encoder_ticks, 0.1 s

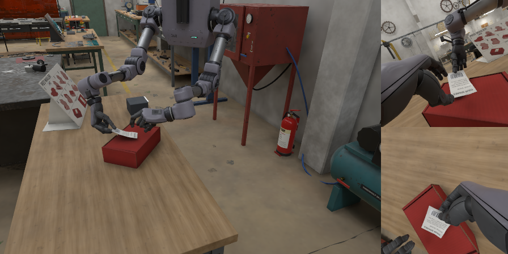R joints 44 -5 52 24 -84 69, 654 -95 899, -12 87 -47, 46 -37 -80, 0, tips 15 38 124, 21 51 125, 5 51 125, -11 41 62, -27 38 56. L joints 30 -3 71 65 -70 -58, 620 31 922, 12 -60 -79, -48 66 -57, 48, tips 15 -15 125, 23 -79 126, 5 -78 126, -11 -40 66, -27 -37 59. Torso joints 498. Base. Camera 1480 637 1447, -82 -35 -45, -40 92 1
2549,1993,2643,2325,1095,2830,0,15,38,124,21,51,125,5,51,125,-11,41,62,-27,38,56,2392,2015,2859,2788,1247,1385,48,15,-15,125,23,-79,126,5,-78,126,-11,-40,66,-27,-37,59,498,0,0,2048

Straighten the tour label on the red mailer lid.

2548,1992,2688,2322,1055,2848,0,16,41,123,21,50,125,5,50,124,-11,41,62,-27,38,56,2379,2026,2916,2786,1224,1426,48,15,-15,125,24,-79,126,5,-78,125,-11,-40,66,-27,-37,59,498,0,0,2048
